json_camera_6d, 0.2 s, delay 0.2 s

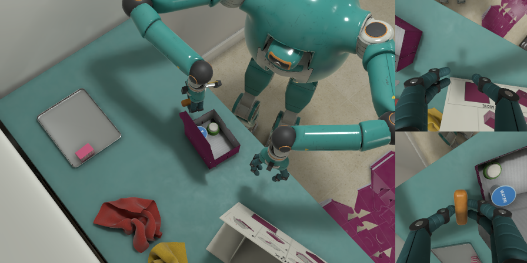R -20 -105 1704, -13 29 95, 28 93 -25, 19, tips 0 -18 145, 12 18 146, -12 18 146. L 219 134 1590, -8 49 87, 88 45 -17, 40, tips 0 29 145, 12 -28 147, -12 -28 146. Base. Camera 1624, 4 -42 -91
{"right": {"position": [-0.020, -0.105, 1.704], "rotation": [0.952, -0.232, 0.200, 0.279, 0.927, -0.251], "gripper": 0.019, "thumb": [0.000, -0.018, 0.145], "index": [0.012, 0.018, 0.146], "middle": [-0.012, 0.018, 0.146]}, "left": {"position": [0.219, 0.134, 1.590], "rotation": [0.476, -0.746, 0.466, 0.875, 0.453, -0.169], "gripper": 0.040, "thumb": [0.000, 0.029, 0.145], "index": [0.012, -0.028, 0.147], "middle": [-0.012, -0.028, 0.146]}, "base": [0.000, 0.000, 0.000]}

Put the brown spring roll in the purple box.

{"right": {"position": [0.049, -0.042, 1.678], "rotation": [0.997, 0.014, 0.078, 0.005, 0.971, -0.237], "gripper": 0.005, "thumb": [0.000, -0.013, 0.143], "index": [0.012, 0.013, 0.144], "middle": [-0.012, 0.013, 0.145]}, "left": {"position": [0.219, 0.134, 1.590], "rotation": [0.476, -0.746, 0.466, 0.875, 0.453, -0.169], "gripper": 0.040, "thumb": [0.000, 0.029, 0.146], "index": [0.012, -0.028, 0.147], "middle": [-0.012, -0.028, 0.147]}, "base": [0.000, 0.000, 0.000]}
